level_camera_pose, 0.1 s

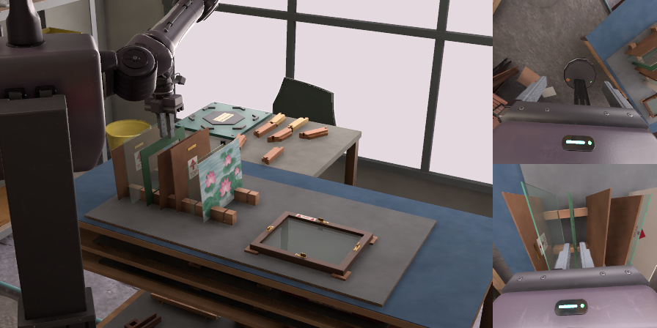R -234 808 2004, 7 100 -5, 87 -8 -48, 18. L -678 563 1811, 0 100 0, 96 0 27, 110. Base. Camera 1005, 0 41 91, 100 0 0
R441702751507600495587492452018 L331641703500600500596500527110 B500500500

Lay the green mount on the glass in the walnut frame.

R442705751507600495587492452018
